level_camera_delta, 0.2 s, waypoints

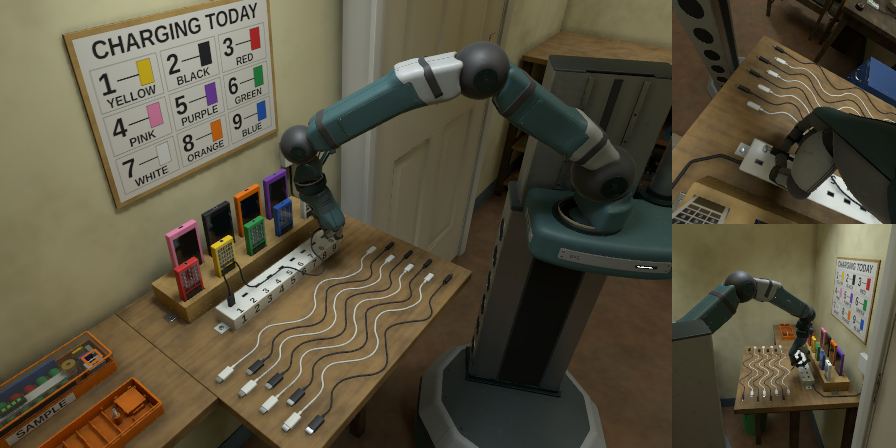R -25 671 906, -17 86 48, 60 48 -64, 0, tips 18 35 106, 19 54 108, 6 45 63. Base. Camera 749, 0 59 81, 100 0 0

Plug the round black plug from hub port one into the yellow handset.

R471482484502511527501t501507496i501493496m500499500 B500500500
